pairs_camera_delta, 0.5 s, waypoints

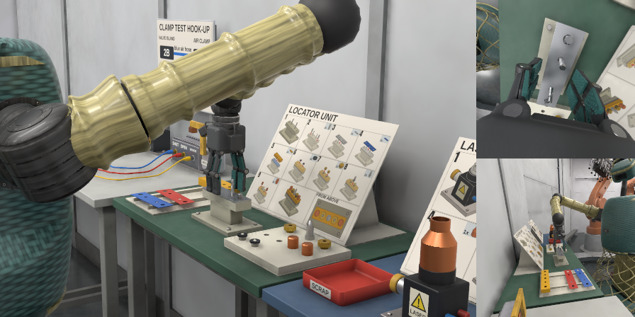R -29 64 1683, -1 98 21, 85 -10 52, 58. Camera 520, 0 -98 -21

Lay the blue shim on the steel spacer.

position x=-12 y=-56 z=-2 rotation rx=+0.1 ry=-0.2 rz=-0.1
